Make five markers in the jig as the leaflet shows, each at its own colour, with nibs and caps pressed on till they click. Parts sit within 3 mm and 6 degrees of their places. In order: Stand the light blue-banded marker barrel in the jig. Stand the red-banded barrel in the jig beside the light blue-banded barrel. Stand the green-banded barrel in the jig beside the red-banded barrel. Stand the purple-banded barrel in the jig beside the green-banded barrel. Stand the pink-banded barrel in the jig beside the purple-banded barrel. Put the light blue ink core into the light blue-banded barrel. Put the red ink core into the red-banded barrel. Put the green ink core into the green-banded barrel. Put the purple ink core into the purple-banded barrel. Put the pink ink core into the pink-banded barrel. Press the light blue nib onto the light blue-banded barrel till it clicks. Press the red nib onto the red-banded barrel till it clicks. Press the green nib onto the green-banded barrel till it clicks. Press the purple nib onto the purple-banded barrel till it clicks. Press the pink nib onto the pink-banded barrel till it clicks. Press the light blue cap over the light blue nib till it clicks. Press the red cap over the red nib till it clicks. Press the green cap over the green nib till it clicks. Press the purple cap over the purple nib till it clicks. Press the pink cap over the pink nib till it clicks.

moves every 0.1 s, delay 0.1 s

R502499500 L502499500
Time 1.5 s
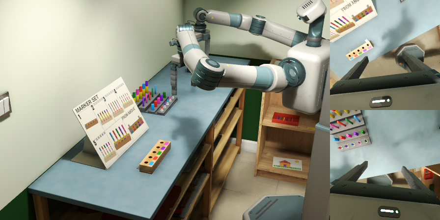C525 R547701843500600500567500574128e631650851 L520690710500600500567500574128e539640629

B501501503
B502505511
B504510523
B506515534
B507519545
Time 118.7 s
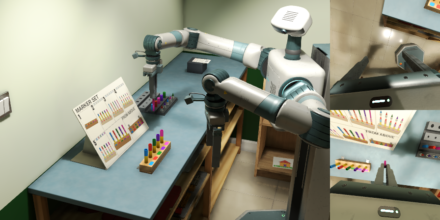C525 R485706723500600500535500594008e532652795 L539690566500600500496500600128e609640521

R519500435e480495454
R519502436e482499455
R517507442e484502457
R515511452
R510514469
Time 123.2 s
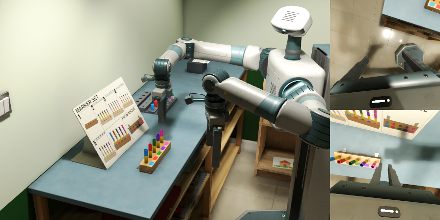C525 R495727706500600500535500594022e526662783 L539690566500600500496500600128e609640521

R506504571e532502556
R506506571e534503553
R506506571
R506505571
R507506572
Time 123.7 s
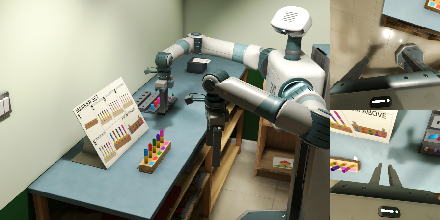C525 R497729737499600500535501594025e540663808 L539690566500600500496500600128e609640521

R507506571
R506507571
R506506571
R506506571e540501530
R506507571e539500528
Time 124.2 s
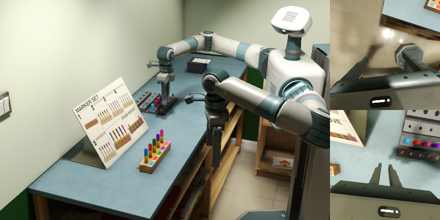C525 R499732771500600499535501594025e561666829 L539690566500600500496500600128e609640521

R506507571
R506509570
R506512569
R505515562
R504518552
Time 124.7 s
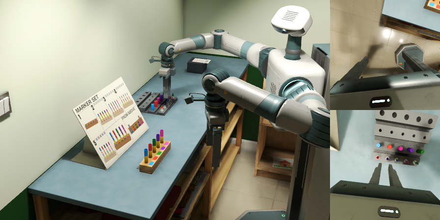C525 R501736798500600499535501594025e575667838 L539690566500600500496500600128e609640521

R503518534
R502516519
R502510507
hold
R501500500
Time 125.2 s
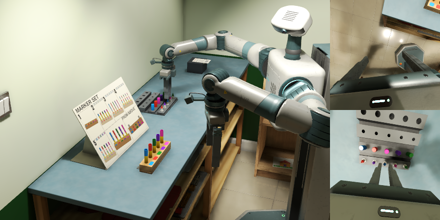C525 R501743810500600500535500594025e581669841 L539690566500600500496500600128e609640521

hold
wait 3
R500499498
hold
hold
hold
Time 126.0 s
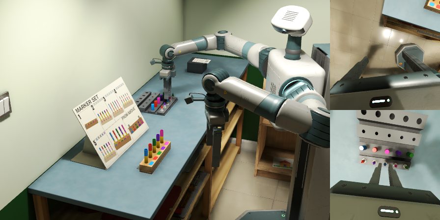C525 R501743809500600500535500594025e580669840 L539690566500600500496500600128e609640521

hold
R501506500
R501512500
R501519500
R501520500
R501517500
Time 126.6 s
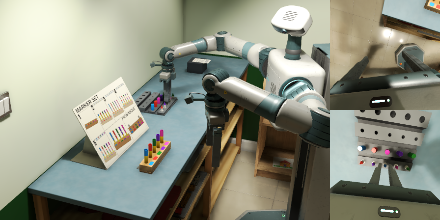C525 R501748809500600500535500594025e580670840 L539690566500600500496500600128e609640521

R501512500
hold
hold
hold
R501499500500500500475
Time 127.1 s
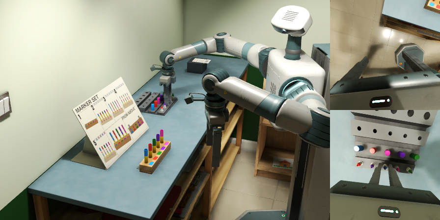C525 R501752809500600500535500594025e580672840 L539690566500600500496500600128e609640521

hold
hold
hold
R501498499
R501491499
R500482499
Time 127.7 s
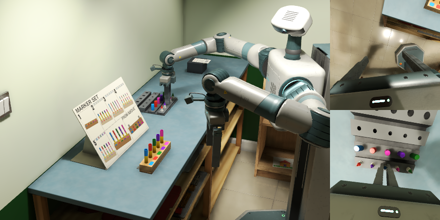C525 R501752809500600500535500594011e580672840 L539690566500600500496500600128e609640521

R498467494e496488499
R496456486
R491454471
R486460456
R482471445
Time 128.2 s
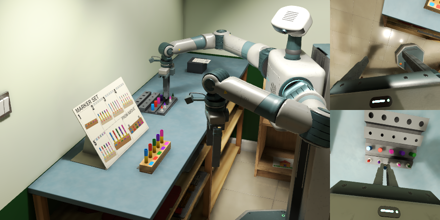C525 R499737803499600500535500594011e578667839 L539690566500600500496500600128e609640521

R480481439
R482488436e456494471
R485492434
R488493433
R489493433
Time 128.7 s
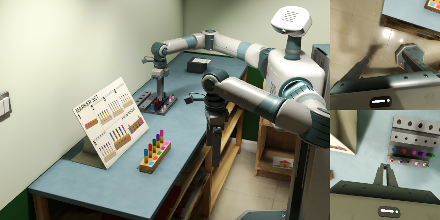C525 R491730776500600501535499594011e561665829 L539690566500600500496500600128e609640521

R490493433
R491493433
R492493432e462495458
R493494432e464495457
R493493432e465496454
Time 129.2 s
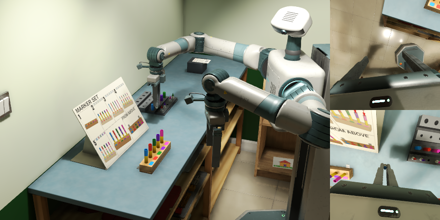C525 R487727747500600501535499594011e544663813 L539690566500600500496500600128e609640521

R493492433e467495452
R493494433e468496448
R494494433
R494493433
R494493433
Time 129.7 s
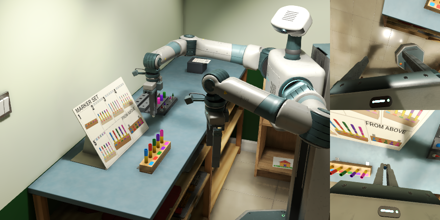C525 R484725717501600501535499594011e530661791 L539690566500600500496500600128e609640521

R494493433
R494493433
R495493433
R495493433
R495494433
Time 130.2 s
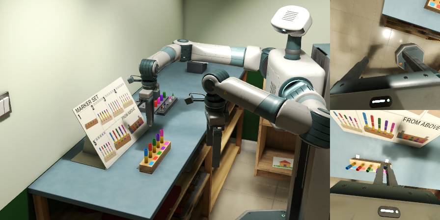C525 R481722687501600501535499594011e520659765 L539690566500600500496500600128e609640521

R495495433
R495497433
R495499434
R496504441
R497509451
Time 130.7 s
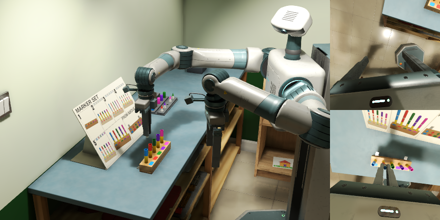C525 R479721658501600501535499594011e518658736 L539690566500600500496500600128e609639521

R498512468
R499513484
R500509495
hold
hold
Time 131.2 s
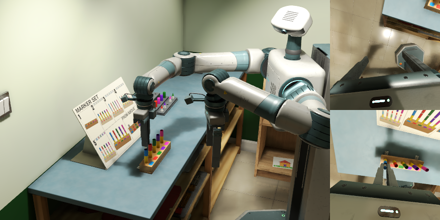C525 R478726646500600500535500594011e520661721 L539690566500600500496500600128e609639521

hold
hold
hold
R501499503
hold
R502499503
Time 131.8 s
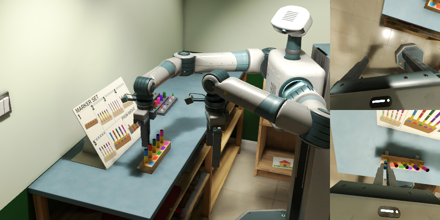C525 R478726646500600500535500594011e520661721 L539690566500600500496500600128e609639521

hold
hold
hold
R501501501
R501503501
R501505501
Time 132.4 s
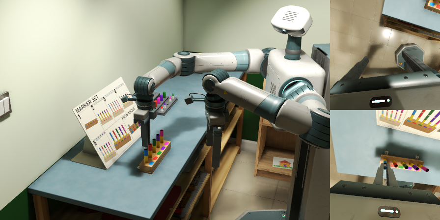C525 R478726647500600500535500594011e520661721 L539690566500600500496500600128e609639521

R501506501
R501507502
R501508502
R501509501
R501510501
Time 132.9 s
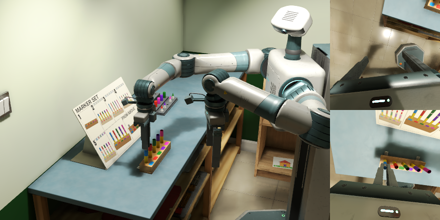C525 R478730647500600500535500594011e520663721 L539690566500600500496500600128e609639521

R501510501
R501511501
hold
hold
R501506501
R501501501
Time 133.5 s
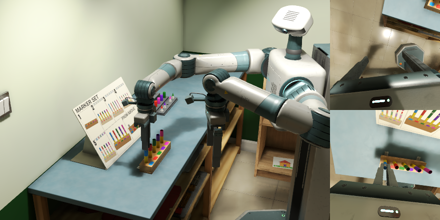C525 R478730647500600500535500594011e520664721 L539690566500600500496500600128e609639521

R501497501
R501493501
R502492501
hold
hold
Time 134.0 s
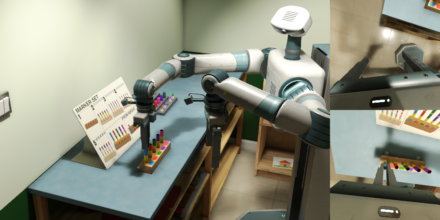C525 R478729647500600500535500594011e520663721 L539690566500600500496500600128e609639521

hold
hold
R501503501
R501506501
R501506501
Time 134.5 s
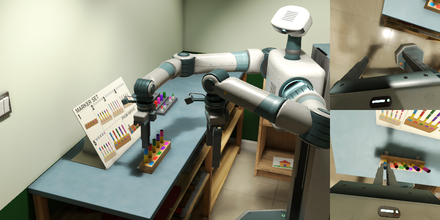C525 R478729647500600500535500594011e520662721 L539690566500600500496500600128e609639521

R501503501499500500514
hold
hold
hold
R501497501
